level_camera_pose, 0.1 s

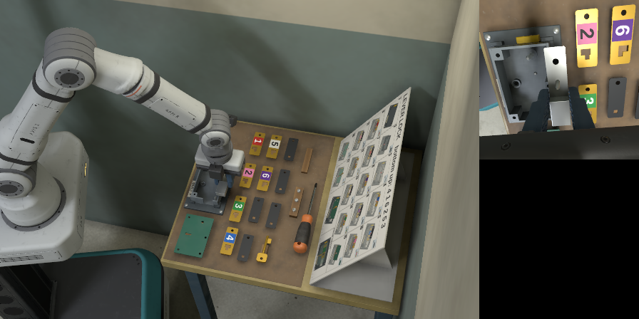R -160 1483 930, 0 100 1, 97 0 -26, 23. Base. Camera 1544, -7 83 55, 100 8 0
R460871483500600501597500474023 B500500500

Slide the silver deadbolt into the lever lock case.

R453871480499600500597501474000
